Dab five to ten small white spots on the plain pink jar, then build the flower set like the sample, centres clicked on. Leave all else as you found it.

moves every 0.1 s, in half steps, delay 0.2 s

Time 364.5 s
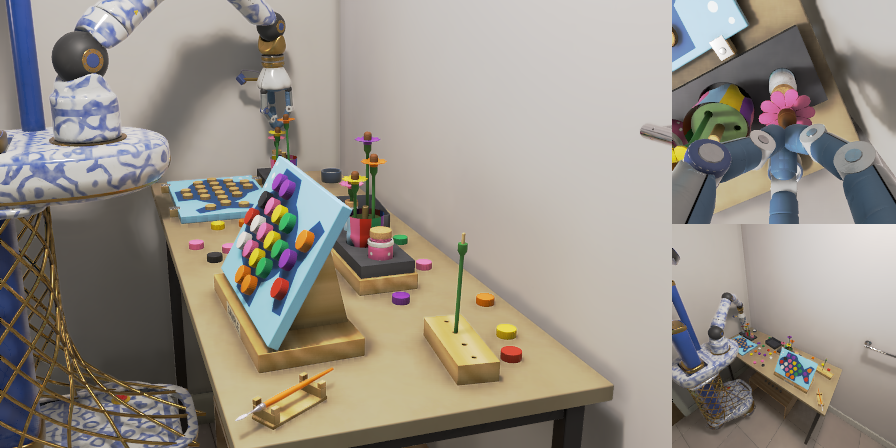C517 R463587774503600505565494575000t500493647i506504647m493504647e416484714

R532444413
R538456408498500502500
R542464407
R544466407496500503500
R546466407
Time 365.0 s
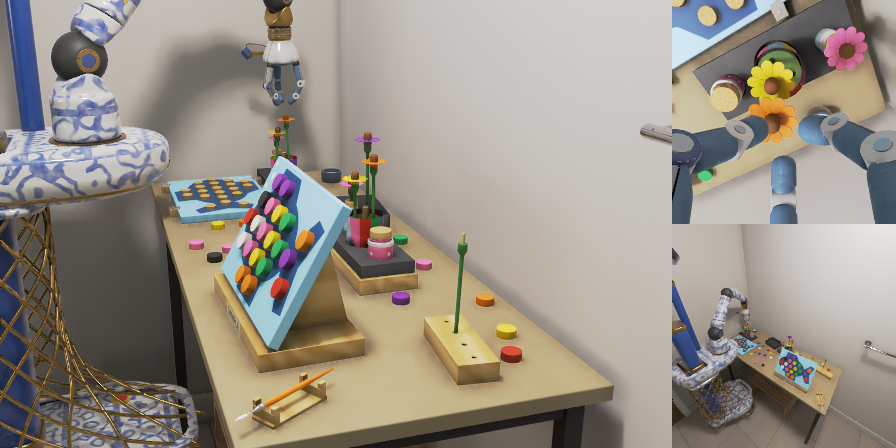C517 R471571752502600504565495575026t500479647i518510647m482510647e414473699

R546468407496502503500
R546470407
R548470409496502501500
R546470409
R542472411496500503500
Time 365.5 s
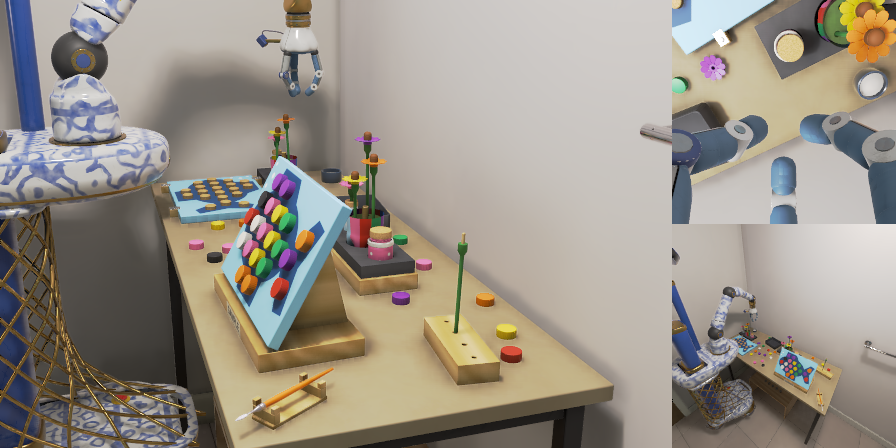C517 R483562726501600502566498575026t500479647i518510647m482510647e416471688

R536476426
R525486450
R513492474
hold
hold
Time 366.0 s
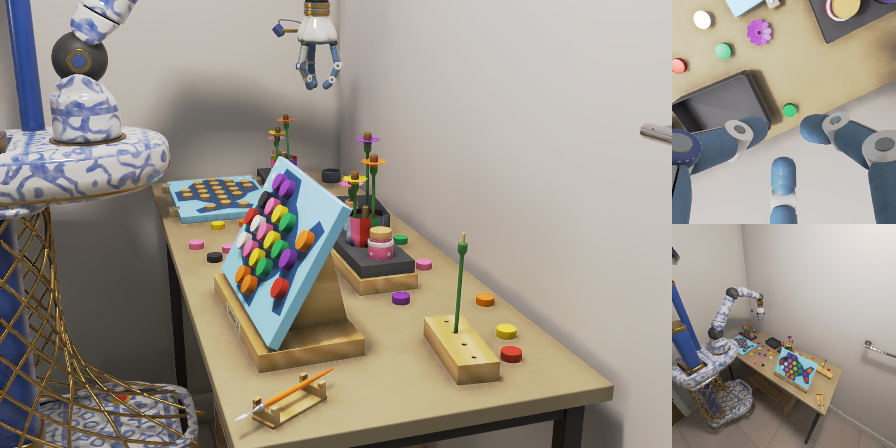C517 R492556707500600500566500575026t500479647i518510647m482510647e418471682

hold
hold
hold
B500497500
B499492500
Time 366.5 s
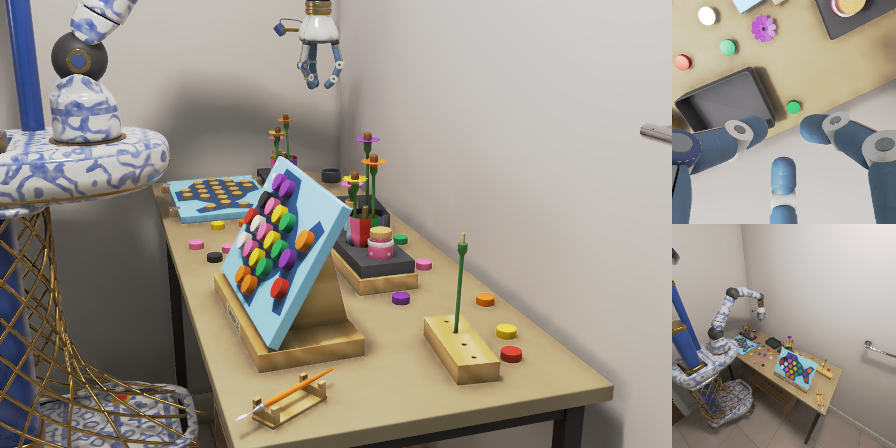C517 R493556706500600500566500575026t500479647i518510647m482510647e419471682

B498486500
B498480500
B497475500
B497470500
B496465500
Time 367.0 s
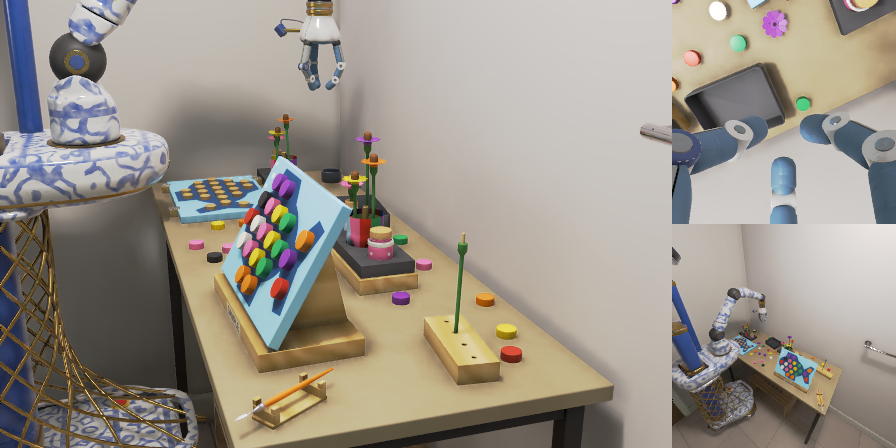C517 R494556700500600500566500575026t500479647i518510647m482510647e420471676

B495460500
B495457500
B495453500
B494450499
B494446499
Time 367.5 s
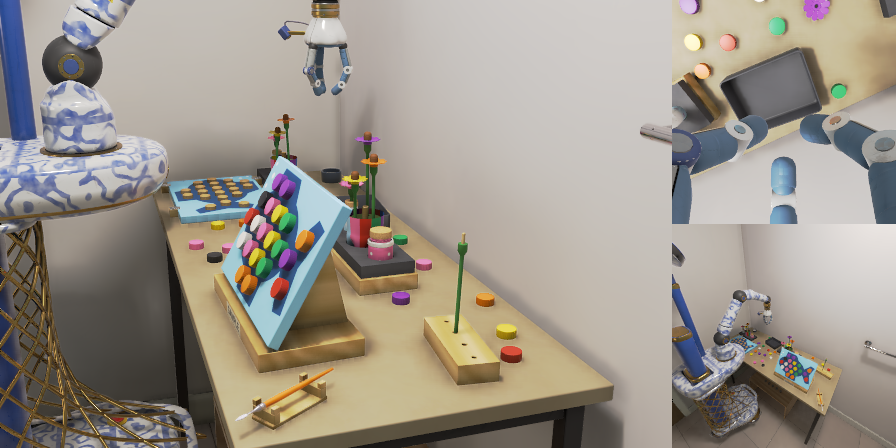C517 R498556676500600500566500575026t500479647i518510647m482510647e424471652

B494445500
B494444500
B493443500
B493443500
B494443500
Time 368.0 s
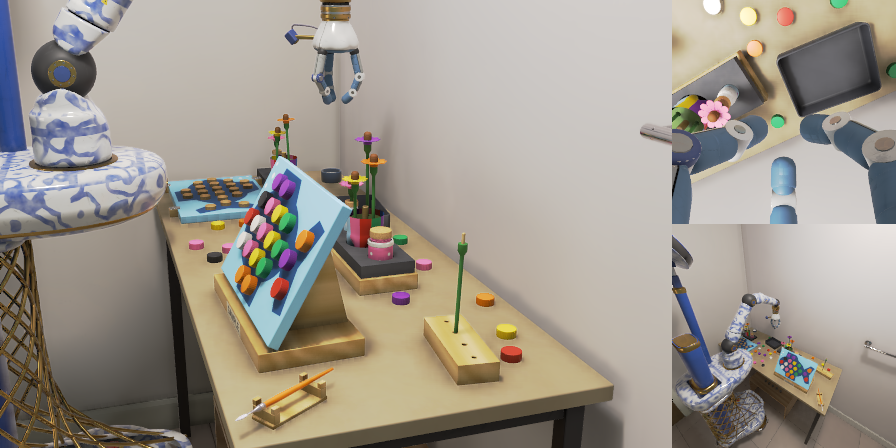C517 R503556649500600500567500575026t500479647i518510647m482510647e428471628

B494444500
B494445500
B494447500
B494451500
B494455499
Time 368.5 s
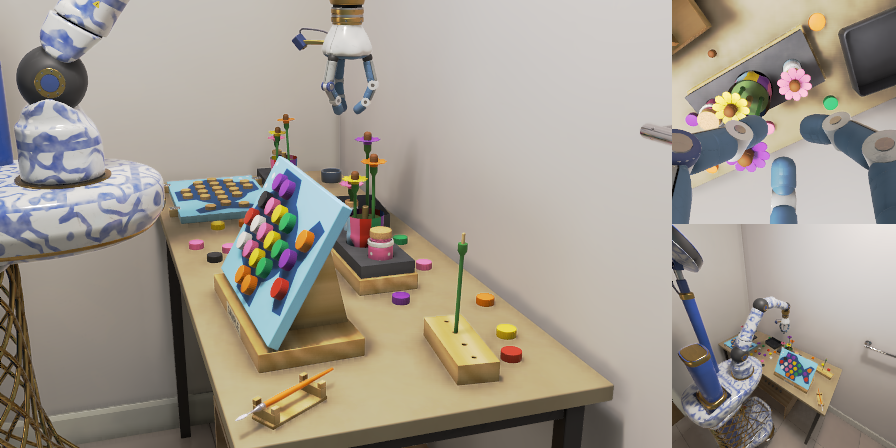C517 R509556615500600500567500575026t500479647i518510647m482510647e435471591

B495457499
B496461500
B496465500
B497472500
B498477500
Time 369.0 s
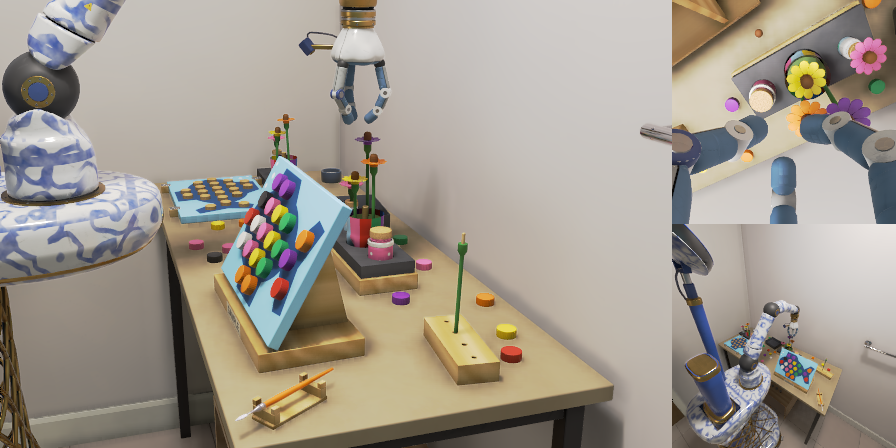C517 R513556593500600500567500575026t500479647i518510647m482510647e439471569

B498481500
B498487500
B499493500
hold
hold
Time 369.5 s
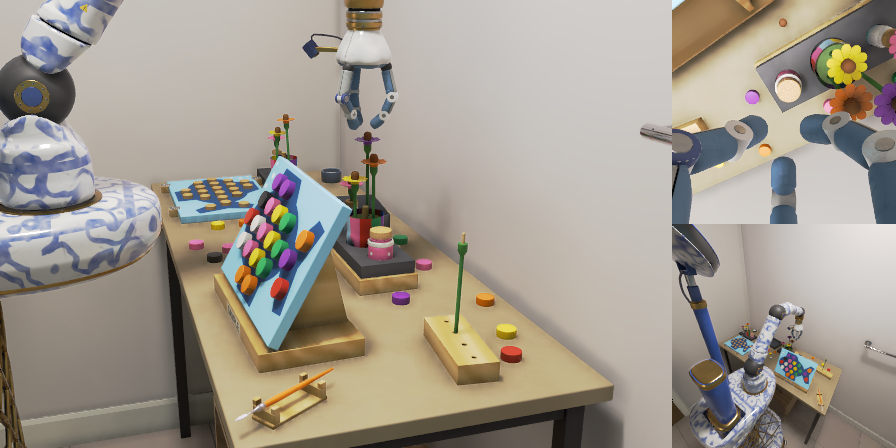C517 R515556584500600500567500575026t500479647i518510647m482510647e441471561

hold
hold
R509500479
R520500455
R533500433
R541500418
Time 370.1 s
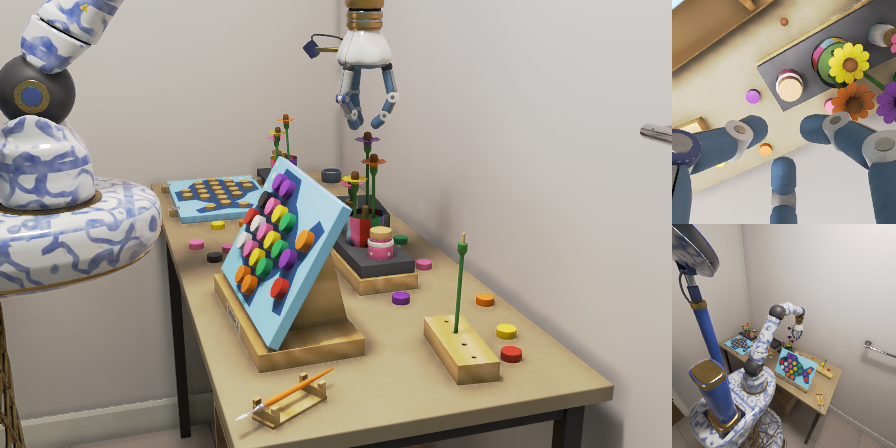C517 R516556583500600500567500575026t500479647i518510647m482510647e441471560

R544500411
R542500409
R542500409
R544500409
R546500409
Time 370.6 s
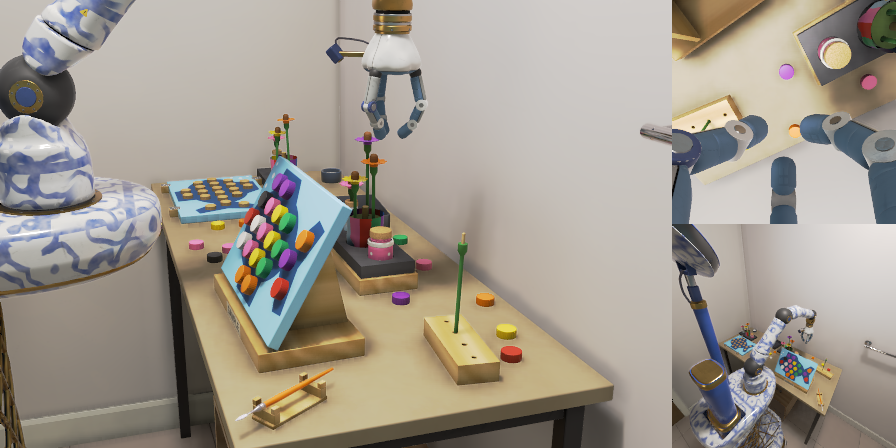C517 R527556558500600500567500575026t500479647i518510647m482510647e449477550

R544500407
R544500407
R542504409
R543518413
R539534420
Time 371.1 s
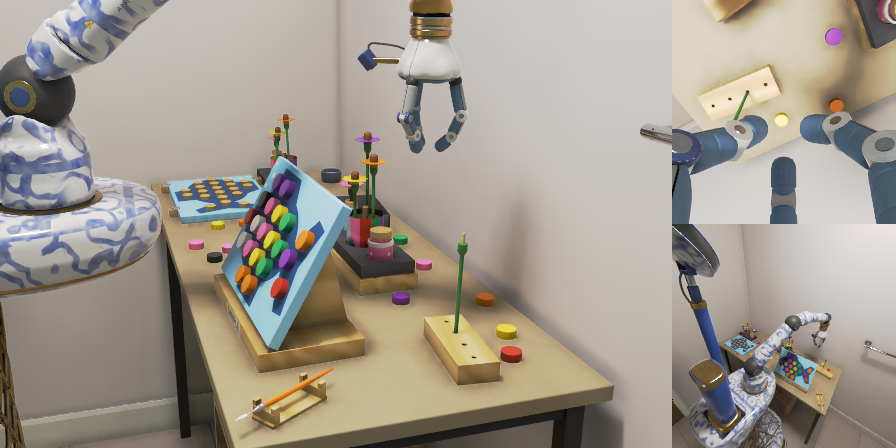C517 R538556536499600500567501575026t500479647i518510647m482510647e458486541

R532558437
R520574457500500498500
R511568478
R505550491
R502526498
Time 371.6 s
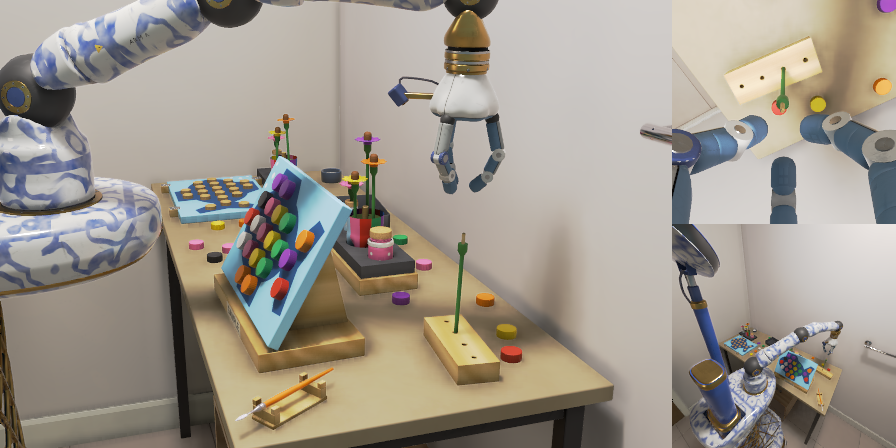C517 R547568517499600500567501575026t500479647i518510647m482510647e467504532

R500508500
hold
hold
R503516504
R507536505
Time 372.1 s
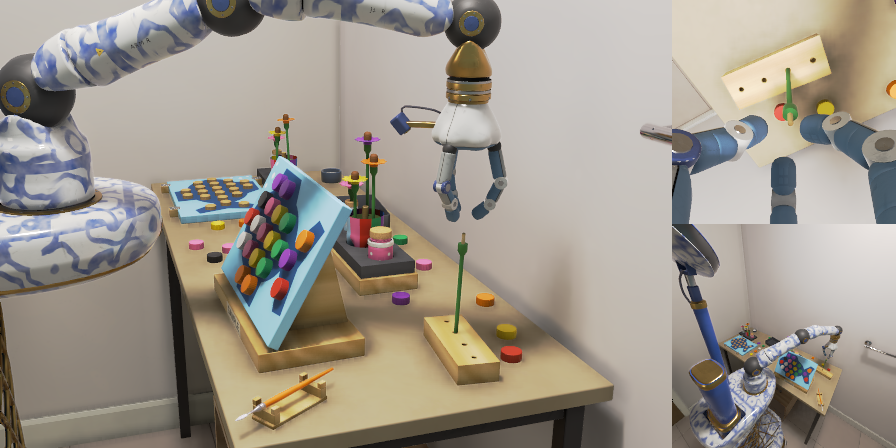C517 R547575515500600500567500575026t500479647i518510647m482510647e468506531

R506544503
R502544502
R500538502
R500532500
R500522500
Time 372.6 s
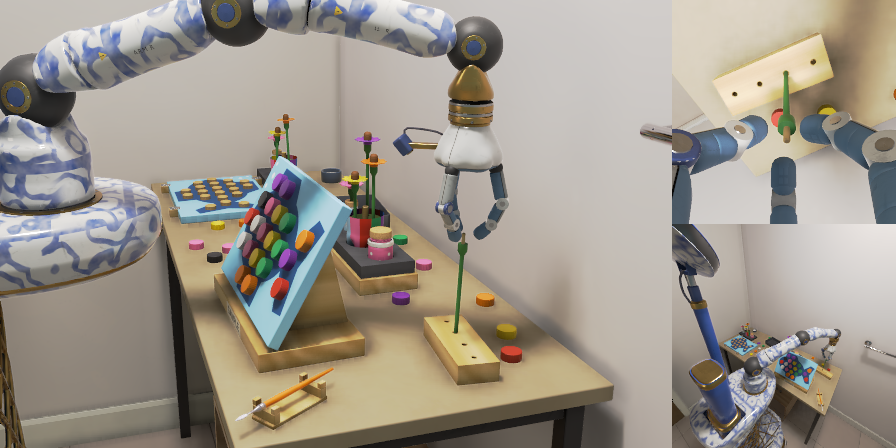C517 R548584516500600500567500575026t500479647i518510647m482510647e470509532

hold
hold
hold
Rt500503500i497499500m503499500
Rt500505500i495497500m504498500
Rt500505500m504498500
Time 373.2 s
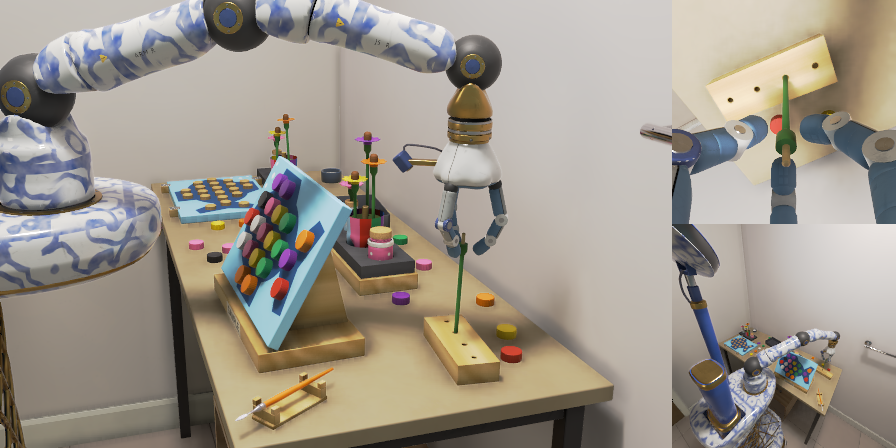C517 R549588516500600500567500575026t500479647i518510647m482510647e470511532

Rt500505500i495497500m505497500
Rt500505500i495497500m505497500
Rt500505500i495497500
Rt500505500i494497500m505497500
Rt500504498i493497496m506497497
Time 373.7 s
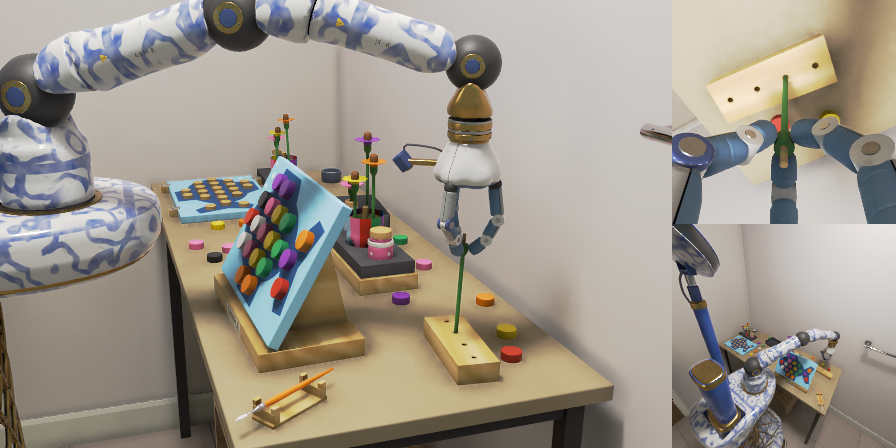C517 R549588516500600500567500575012t500487647i512507648m488507647e470511532

Rt500511494i485492490m515492491
Rt500517489i478487483m522487483
Rt500518489i477487483m523487483
Rt500517490i478487484
hold
